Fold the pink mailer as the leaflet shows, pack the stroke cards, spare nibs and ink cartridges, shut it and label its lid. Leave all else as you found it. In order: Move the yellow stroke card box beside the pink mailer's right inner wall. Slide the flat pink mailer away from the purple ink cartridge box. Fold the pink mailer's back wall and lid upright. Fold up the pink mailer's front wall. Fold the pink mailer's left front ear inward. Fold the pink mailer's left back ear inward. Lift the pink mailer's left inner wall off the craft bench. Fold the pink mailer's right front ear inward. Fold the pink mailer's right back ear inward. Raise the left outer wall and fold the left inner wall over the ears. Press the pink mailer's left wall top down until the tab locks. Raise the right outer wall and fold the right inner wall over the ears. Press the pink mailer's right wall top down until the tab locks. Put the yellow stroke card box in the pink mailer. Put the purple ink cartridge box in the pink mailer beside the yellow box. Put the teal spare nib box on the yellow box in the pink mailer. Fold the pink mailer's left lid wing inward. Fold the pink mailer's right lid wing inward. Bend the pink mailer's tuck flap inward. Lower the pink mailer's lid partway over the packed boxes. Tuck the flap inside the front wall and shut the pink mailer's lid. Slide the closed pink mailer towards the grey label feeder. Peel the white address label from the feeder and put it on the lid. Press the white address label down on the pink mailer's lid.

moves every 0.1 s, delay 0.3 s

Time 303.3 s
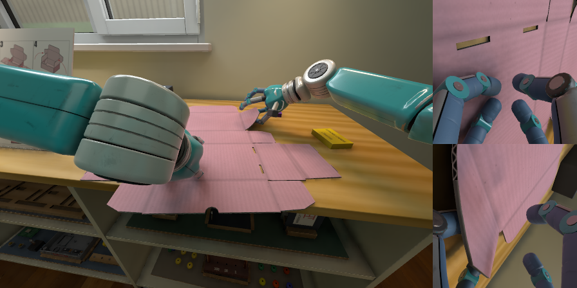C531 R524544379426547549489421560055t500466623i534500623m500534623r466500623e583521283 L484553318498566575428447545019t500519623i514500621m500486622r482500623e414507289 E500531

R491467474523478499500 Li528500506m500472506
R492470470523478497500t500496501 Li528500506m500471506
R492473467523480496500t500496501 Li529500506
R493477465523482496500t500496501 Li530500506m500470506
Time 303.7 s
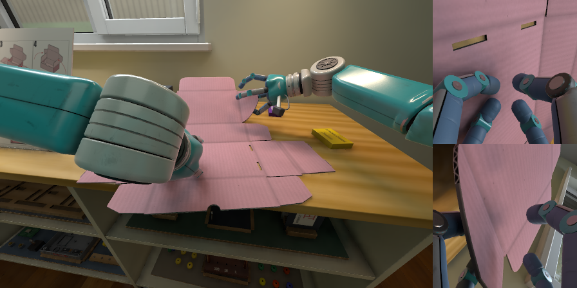C531 R520533374413531539482408534053t500468622i534500623m500534623r466500623e583522282 L484553318498566575428447544020t500519623i515500622m500485622r482500623e414507288 E500531

R494481462523484496500 L500511497498501500500m500469505
R494485460524487495500t500497501 Li531500506
R494490458524490495500 Li531500506m500468505
R494494457524491496500t500500501 L499511497i531500506
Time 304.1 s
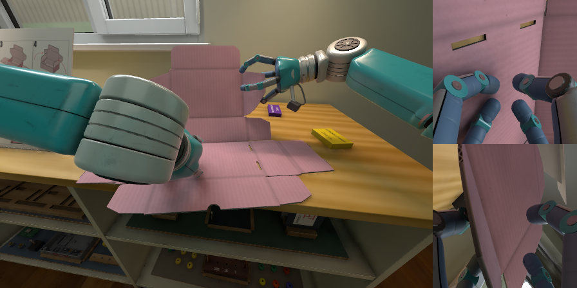C531 R519520358406527522470405488056t500465622i534500623m500534623r466500623e590525278 L484553318498566575428447544020t500519623i516500622m500485622r482500623e414507289 E500531

R495498457525492496500t500502501 Li532500506m500468505
R497503458526493495500t500504501e516516471
R498507458526493494500t500506500e516515470 Li532500505m500468505
R498510460526494493500t500507500 Li532500505
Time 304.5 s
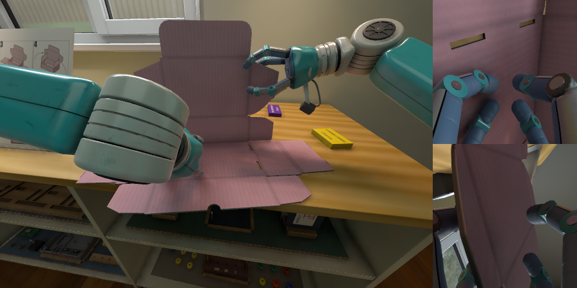C531 R519516341405527519467420450061t500460623i534500623m500534623r466500623e597532268 L484553318498566575428447545022t500519623i517500622m500483622r482500623e414507289 E500531

R498513461526494493500t500507499 Li533500505m500468505
R500517463525494493500t500506499
R501520466524495494500t500505499
R501520472522495495500t500505499
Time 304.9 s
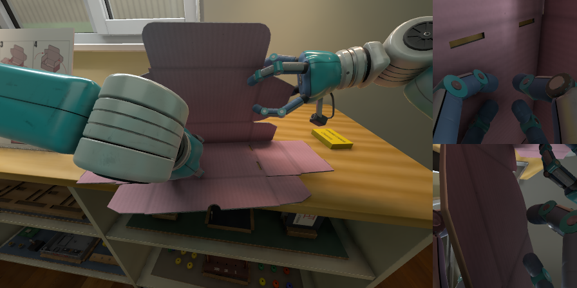C531 R519520325406528521467446423059t500462624i534500623m500534623r466500623e602537258 L484553318499566575428447545023t500519623i517500623m500482623r482500623e414507289 E500531

R501518479517495495500 Li534500505
R501512488511496497500 Lm500467505
R500505495t500503499
hold
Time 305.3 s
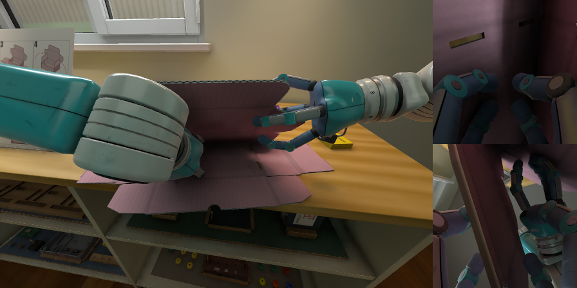C531 R519529310407528524470484406055t500466624i534500623m500534623r466500623e607543240 L484553318499566575428447545023t500519623i517500623m500482623r482500623e414507289 E500531

R500502499 Li535500504
Rt500505498
R501495506494500500500
R502484519487500500500t500506498 Li536500504m500466505
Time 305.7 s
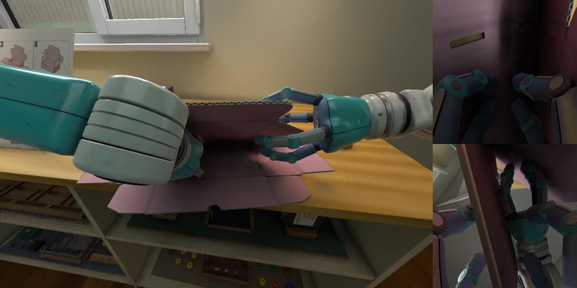C531 R519531308407527524473492404057t500464624i534500623m500534623r466500623e607543239 L484553318499565576428447544023t500519623i517500623m500482623r482500623e414507289 E500531

R504477531482501501500
R505476535480501501500
R505480536480503502500t500499500
R505484538479504502500
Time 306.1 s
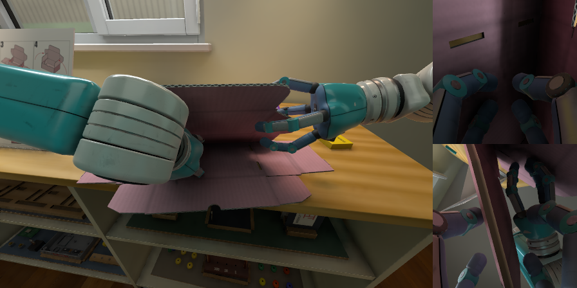C531 R520527313407530521473480406052t500469622i534500623m500534623r466500623e607541244 L484553318499565576428447544023t500519623i518500623m500482623r482500623e414507289 E500531

R507488539480505501500t500498501
R510492539481506499500t500498501
R514497537482506498500t500497501
R518501535484506497500
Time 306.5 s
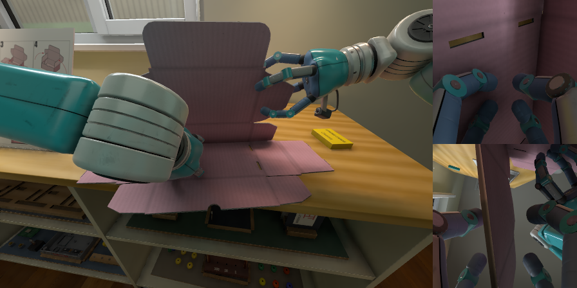C531 R522519329407533515470452418052t500469622i534500623m500534623r466500623e605533262 L484553318499565576428447545024t500519623i518500623m500481623r482500623e414507289 E500531

R524503526492503494500 Li536500504
R532503513505497489500
R533503501508495486500t500493500i508500500m500507500r493500500
R526504492501499486500
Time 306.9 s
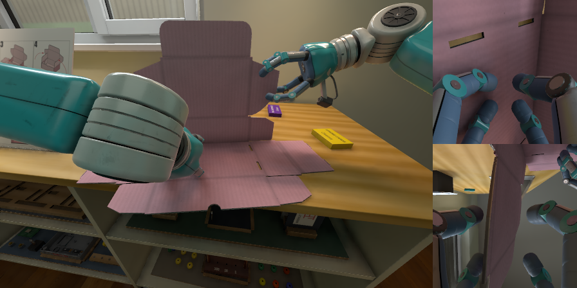C531 R531519346410542513460435435055t500466623i534500623m500534623r465500623e604521275 L484553318499566575428447545024t500519623i518500623m500481623r482500623e414507289 E500531

R515505486491505487500i506500500m500506500
R506506483482512488500
R500505482477516489500
R498505482475517489500
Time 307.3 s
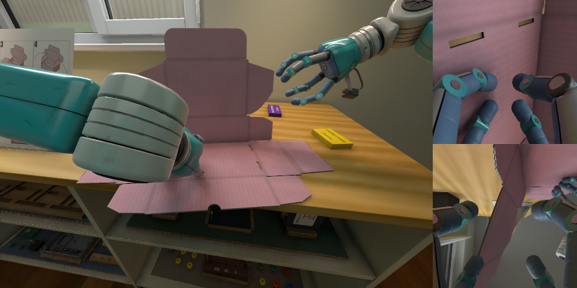C531 R542521343421559512448445434068t500459623i541500623m500540623r459500623e611516274 L484553318499566575428447545024t500519623i518500623m500481623r482500623e414507289 E500531

R496505483475518489500
R495506484475518489500
R492507487481510488500
R487508491492497486500
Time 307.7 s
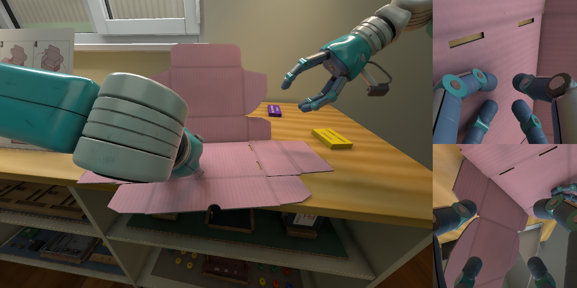C531 R542524335435576507426439472069t500459623i541500623m500541623r459500623e614512275 L484553318499566575428447545024t500519623i518500623m500481623r482500623e414507289 E500531

R483510495500486483500
R480512498505479482500
R477512500507476482500
R476512501508475481500
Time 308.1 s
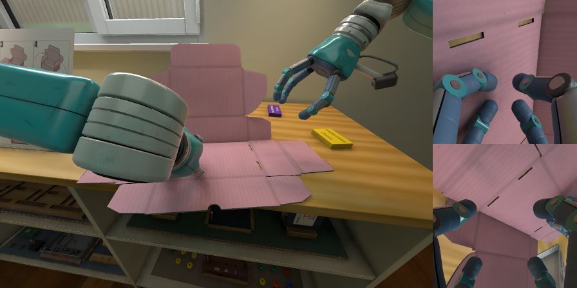C531 R538529330454589495413454480069t500459623i541500623m500541623r459500623e608507282 L484553318499566575428447545024t500519623i518500623m500481623r482500623e414507289 E500531

R476513501508475481500
R477514500508475482500
R479520501506479480500e463488514
R481531502503487475500e454487513
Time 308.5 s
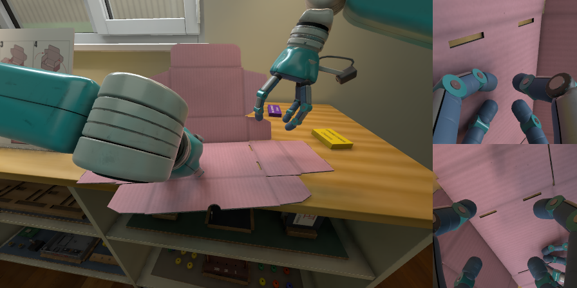C531 R529534330480598494417480449069t500459623i541500623m500541623r459500623e597502289 L484553318499566575428447545024t500519623i518500623m500481623r482500623e414507289 E500531

R487533503502494479500e460495507
R494526502501498490500e478504501
R499520500 L499507496
R500518500 L499497494
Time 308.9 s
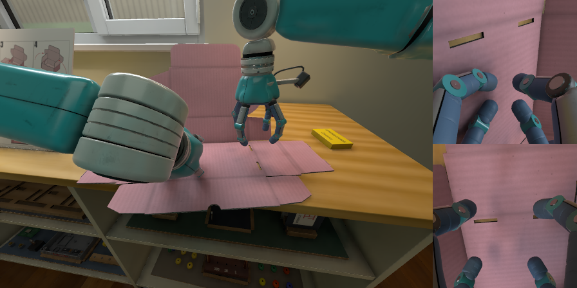C531 R521546331515599500432510428069t500459623i541500623m500541623r459500623e580497296 L484553318499566575428447545024t500519623i518500623m500481623r482500623e414507289 E500531

R500514500501500500500 L501490488497501497500t500509500i542500499m500461500r491500500
R501511499 L505487480496501491500t500516500i543500492m500460494r484500500
Rr497500501 L510488470494502483500i532500492m500471492
Rm500501502r497500502 L514491461492504476500i520500493m500503497
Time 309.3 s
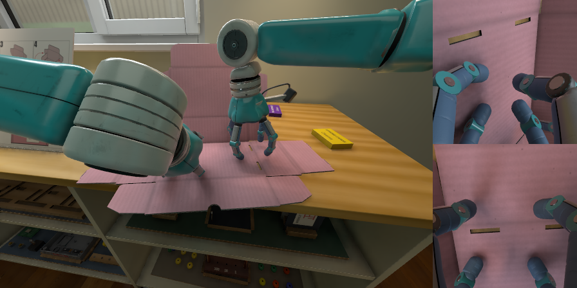C531 R520553332519598501433514427069t500459623i541500623m500541622r460500622e574499295 L484549316500567574427449546047t500521623i538500627m500461628r480500623e413506289 E500531

Rr496500502 L516495456491504473500i504500498m500523501
Rm500502503r495500502 L517496455491504472500i496500500m500526501r498500500
L513496465493504477500i491500502m500518500
Rr494500502 L506497484496502488500i482500503
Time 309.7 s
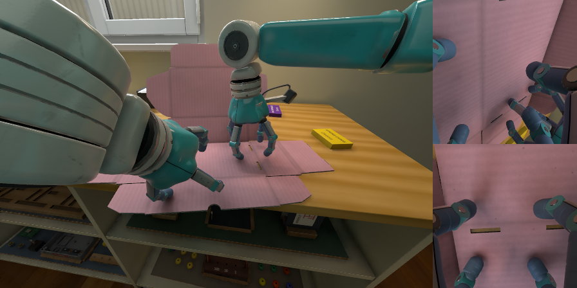C531 R520553332518598502433513427069t500459623i541500623m500541622r461500622e574499295 L491545300526570567418479553074t500534623i560500621m500447623r466500623e408512284 E500531

L502499497i480500502
Rm500504502r493500502 Li483500501m500502500
hold
Rm500504502r492500502
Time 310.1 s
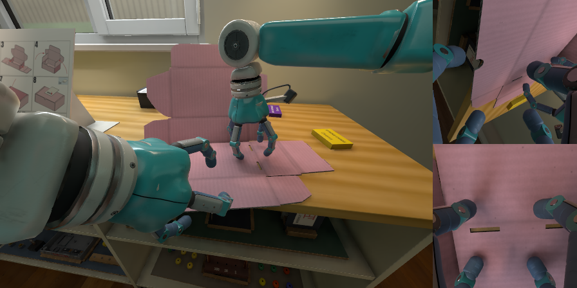C531 R520553332517598501433513427068t500459623i541500623m500540622r461500622e574499295 L495544290542567561418500557057t500535623i545500623m500464623r465500623e403518279 E500531

Rm500505503
Rr491500502 L500501502
hold
Rm500506502r490500502 L500500502
hold
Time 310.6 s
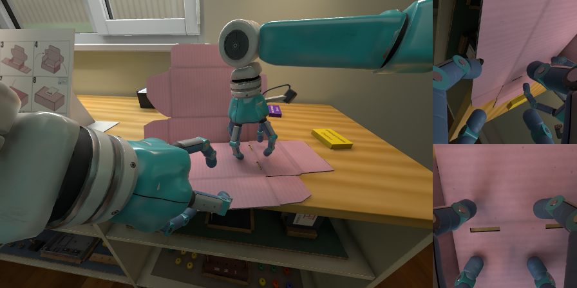C531 R520553332517598501433513427068t500459623i541500623m500540623r461500623e574499295 L495544290542567561418500557056t500535623i536500624m500465623r465500623e403518279 E500531

Rm500507502r489500502
R502510499r488500502 L500501500500499500500
R502502499m500508502 L502510498500493500500
R501494500 L504520497500487501500
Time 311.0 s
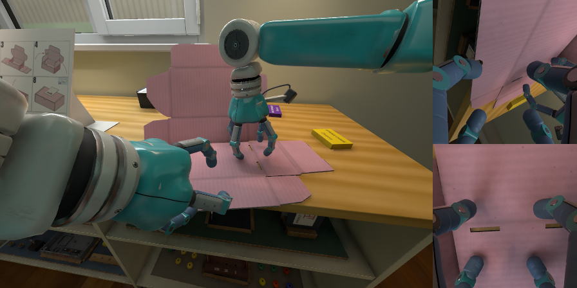C531 R520553332517598501433513427068t500459623i541500623m500540623r461500623e574499295 L495545291542567561418500557056t500535623i535500624m500465623r465500623e403518279 E500531

R498493504500498498500r488500501 L502521499501483501500
R495495508500494499500m500500499r496500499 L498516502501482500500
R496502506m500496498r506500498 L496509507500489500500
R498508502500498500500m500495498r508500498 L497503511500496500500
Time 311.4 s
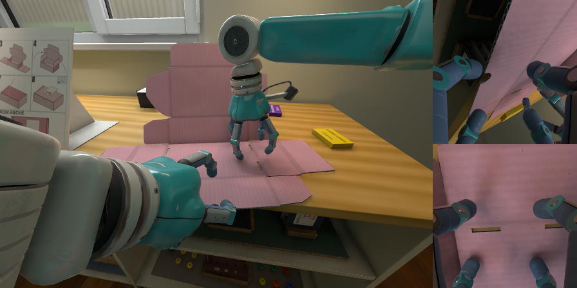C531 R520551332519598501434514426075t500459623i541500623m500547625r450500625e573498295 L495552290531567568409500542056t500535623i535500624m500465623r465500623e410526275 E500531

R499511500m500497499r507500499 L498500513
R501513498 L499498513
R501513498r504500501 L500490509
L500482505e502491509
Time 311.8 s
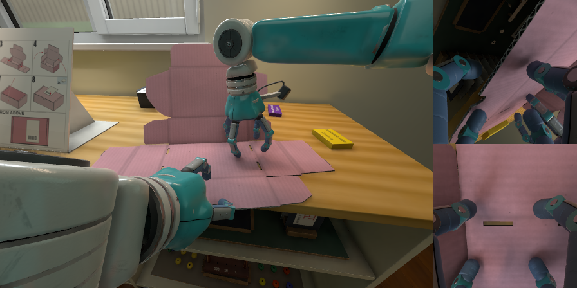C531 R519552334519598503437514423070t500459623i541500623m500543623r455500623e571497296 L494554294524567571405500532056t500535623i535500624m500465623r465500623e412528273 E500531

R502512498 L500475505e503488512
Rm500500502r503500502 L500471509i497500499
Rr503500502 L499471515
L498475522i490500498
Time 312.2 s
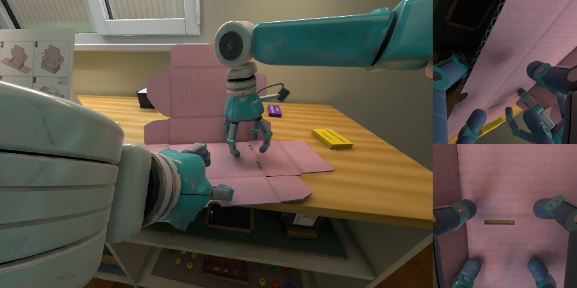C531 R518553335517599503437513423069t500459623i541500623m500541622r457500622e571498296 L494548298524567571405500532056t500535623i540500624m500465623r465500623e412524277 E500531

Rm500501503 L497481528i487500498
Rr503500502 L497487532i485500497
L497496534i485500497
L497502534i485500497
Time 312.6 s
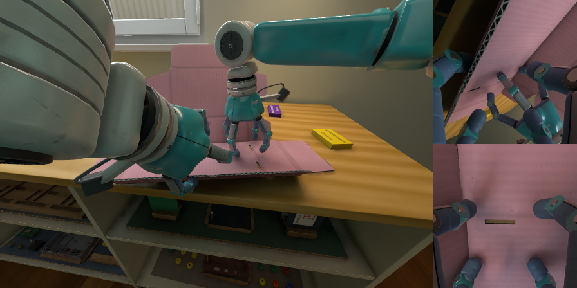C531 R518553335516599503437513423069t500459623i541500623m500541622r458500623e572498296 L493538306524567570405500532056t500535623i542500624m500465623r465500623e411518282 E500531

Rr503500501 L497506529i485500498
R503513497m500502502 L497508522
L498506513i491500499
hold
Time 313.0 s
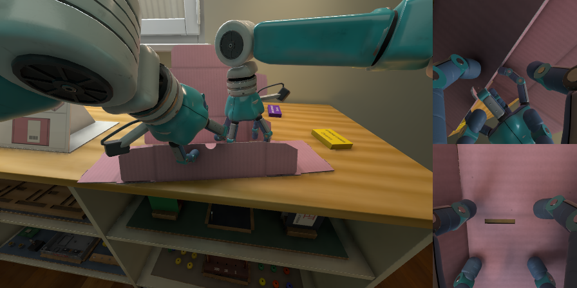C531 R518553335516599503437513423069t500459623i541500623m500541623r458500623e572498296 L492538319524567570405500532056t500535623i533500622m500465623r465500623e408514283 E500531

Li495500500
Rm500503502r503500501 Li496500500
L500500501i497500500
L501496491i498500500
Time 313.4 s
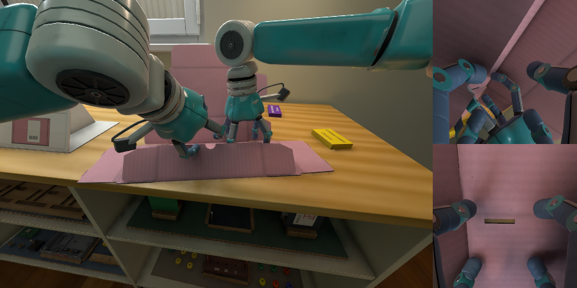C531 R518553335516599503437513423069t500459623i541500623m500541623r458500623e572498296 L491539321524567570405500532056t500535623i530500622m500465623r465500623e407514283 E500531

L501491478500501500500i499500500
Rm500504502 L502492470i501500500
L501496467t500503500i506500501m500497500r497500500
L491497469497502504500t500511500i517500501m500489500r489500500
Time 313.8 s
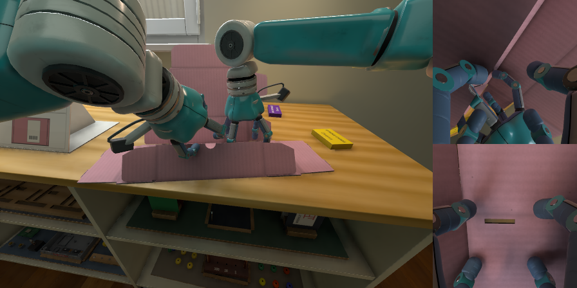C531 R518553335516599503437513423069t500459623i541500623m500541623r458500623e572498296 L492537316524567570405500533056t500535623i528500622m500465623r465500623e408514283 E500531

L478496474493504509500t500519500i526500500m500481500r481500500
Rm500505502 L464498485489507513500t500524500i529500500m500476500r475500500
L454501497485509516500t500520500i524500500m500478500r477500500
L449502502484509517500t500513499
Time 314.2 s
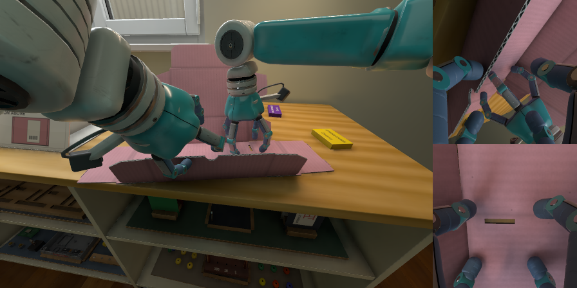C531 R518553335516599503437513423069t500459623i541500623m500541623r458500623e572498296 L489535304523570568406497535069t500542623i538500623m500459623r459500623e409516282 E500531

L449503503484509517500r493500499
L449504503484510518500t500503500
Rm500506502 L451507504485509517500
L463518508493505511500
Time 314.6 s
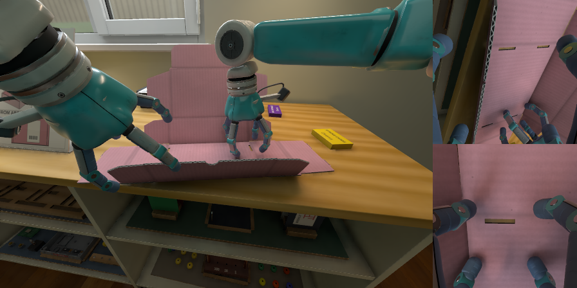C531 R518553335516599503437513423069t500459623i541500623m500541623r458500623e572498296 L465537301509589545415483551117t500566623i566500624m500435624r434500624e389504279 E500531

L477529513502502505500
L491523521
L500511528499500500500
Rm500507501 L507504531495500499500
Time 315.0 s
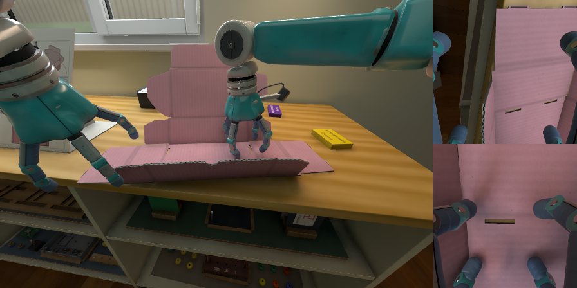C531 R518553335516599503437513423069t500459623i541500623m500541623r458500623e572498296 L449543304497594534424476560120t500567623i566500624m500434624r433500623e380498275 E500531

L511501531492500499500
L519500525489499499500
L527500518487499499500m500499500
L531500510487500499500m500497499
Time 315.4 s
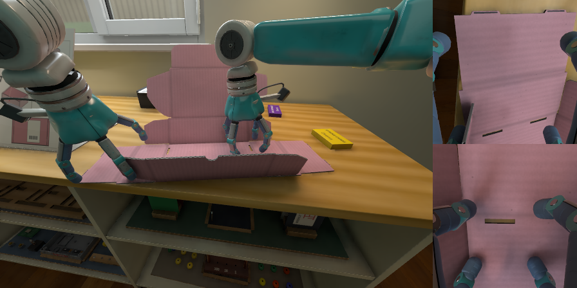C531 R518553335516599503437513423069t500459623i541500623m500541623r458500623e572498296 L450548317498596529424480562120t500567623i566500624m500434623r433500623e384499277 E500531

Rm500507502 L527499505489500499500
Rm500508502 L498499503492499500500
L465500502494500500500m500496499
L448501501495500499500m500497499
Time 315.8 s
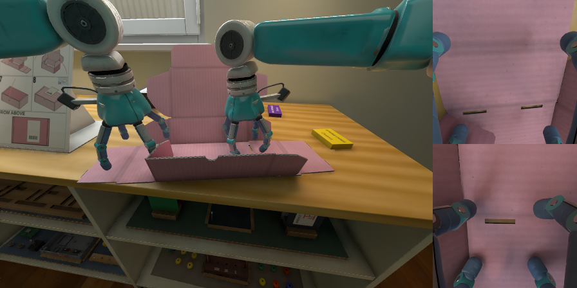C531 R518553335516599503437513423069t500459623i541500623m500541623r458500623e572498296 L462548322499599510424493564118t500567623i566500624m500435624r433500623e397499285 E500531

L448500503496500499500m500499500
Rr503500500 L460500519497500500500m500501500
L476500537498500500500
Rm500509502 L499499540
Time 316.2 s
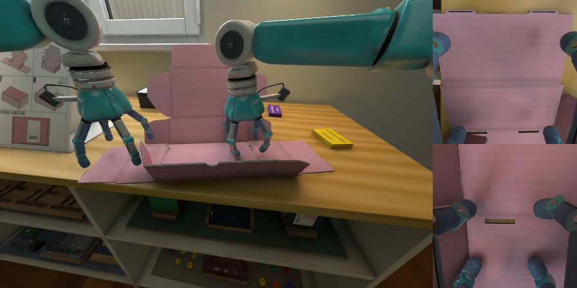C531 R518553335516599503437513423069t500459623i541500623m500541623r458500623e572498296 L443549322500600502424499565122t500567623i566500624m500432623r433500623e385497278 E500531

Rr503500501 L517499531
L521499505
L516499478
L510500463
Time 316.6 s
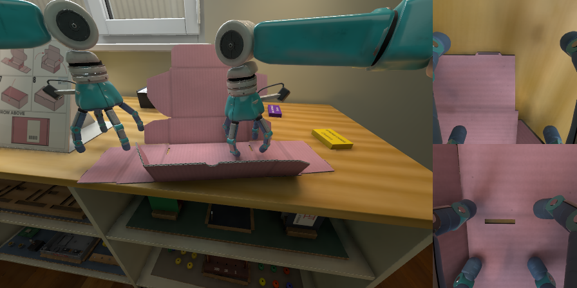C531 R518553335516599503437512423069t500459623i541500623m500541623r458500623e572498296 L440549337500600500424500565120t500567623i566500624m500433623r433500623e391495284 E500531

Rm500510502 L510502460499500500500t500503500i504500500m500496500r498500501
L520504474t500512496i512500496m500488496r489500497
L531504491t500516493i517500493m500483493r482500492
L537505499r483500491
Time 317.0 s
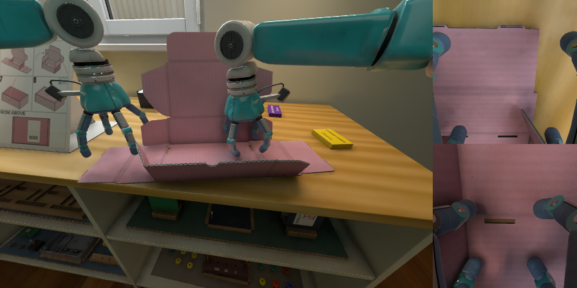C531 R518553335516599503437513423068t500459623i541500623m500540623r459500623e572498296 L446548325501600501423500564122t500568623i568500623m500432623r429500622e388497281 E500531

Rm500512502r501500501 L535506501m500491495r487500491
L532507501i503500498m500493496r490500493
L526507502t500494504i493500504m500501501r503500502
Rm500513502r500500501 L502502500t500483507i484500506m500512506r514500509
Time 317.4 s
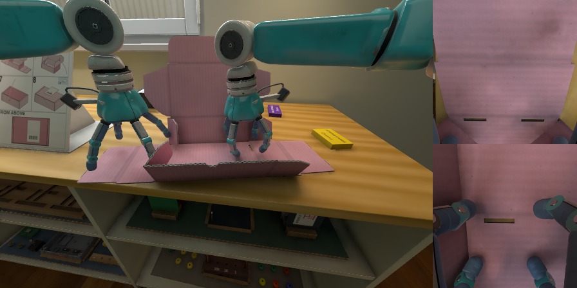C531 R518553335516599503437512423068t500459623i541500623m500540623r459500623e572498296 L460551322500600500423500564126t500584617i584500617m500419618r415500616e398500286 E500531

L476494499t500486506m500513506r507500504
L464488498i489500503m500512504r510500505
L465487498i488500501m500510502r514500504
Rm500514501r499500501 L473488499498495494500t500499500i487500500m500513500r512500503
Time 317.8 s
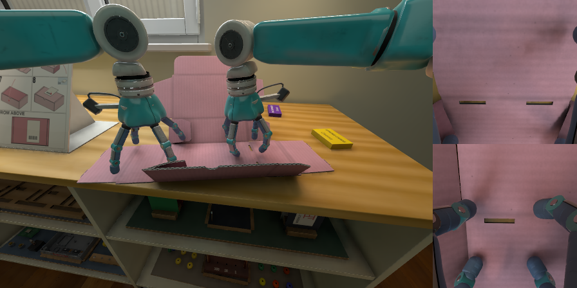C531 R518553335516599503438512423068t500459623i541500623m500540623r459500623e571498296 L461551322500600500423500564126t500571622i572500622m500426622r420500620e398501286 E500531

L481491500495489487500t500497500i488500500m500512500r510500501
Rm500515501 L486493501494486483500t500495500i488500500m500511500r513500500
L488494502494486482500t500490500i487500500m500512500r512500500
Rm500515502r498500502 L488494502494485482500t500490500i488500500m500512500r512500500
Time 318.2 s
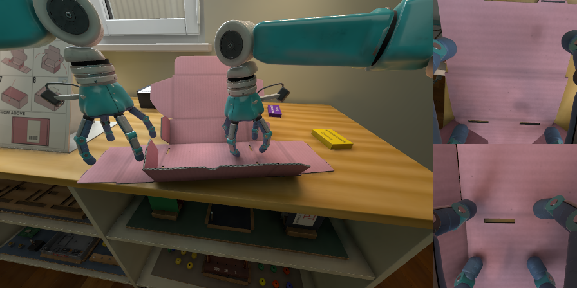C531 R518553335516599503437512423068t500459623i541500623m500540623r459500623e572498296 L449546321510599498419510558113t500567623i557500623m500441623r434500623e386499279 E500531

L487495502494485482500t500491500i488500500m500512500r512500500
Rm500516502 L485495502494485482500t500492500i489500500m500512500r512500500
L485495502494485482500t500491500i495500500m500511500r512500500
Rr497500501 L485496502494486482500t500490500i495500500m500505500r512500500
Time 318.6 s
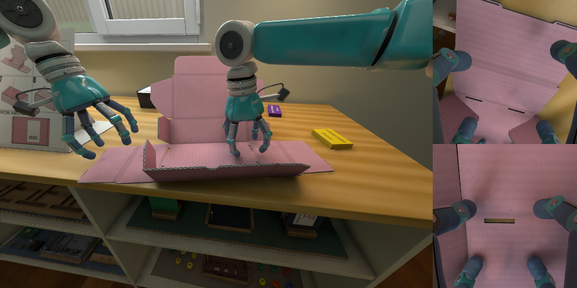C531 R518553335516599503438512423068t500459623i541500623m500540623r459500623e572498296 L444544322538592495415537537088t500556623i543500623m500454623r449500623e377502270 E500531

Rm500517501 L485496502494486482500t500490500m500504500r505500500e486507477
L485497501494485482500t500490500r505500500e487507476
Rm500518501 L484498501494485482500t500497499i495500499m500506499r505500499
Rr496500502 L484506501495488485500t500487497i479500494m500522494r523500494
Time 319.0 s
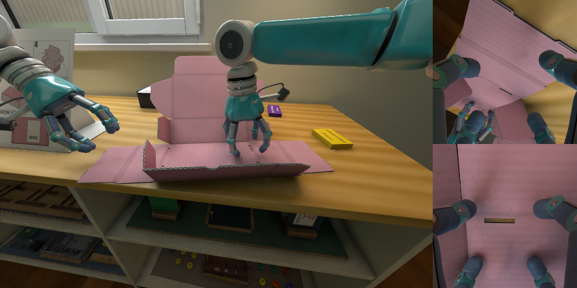C531 R518553335516599503438512423068t500459623i541500623m500540623r459500623e572498296 L439542322560580497422560517069t500546623i537500623m500463623r461500623e372504262 E500531

L485514500497492490500t500497500i498500500m500502500r502500500
L492515500498496494500t500485497i485500495m500515495r516500495
Rm500519500 L499512500t500502501i511500502m500489502r491500502
Rr495500501 L503511501500500500500t500503501i510500502m500490502
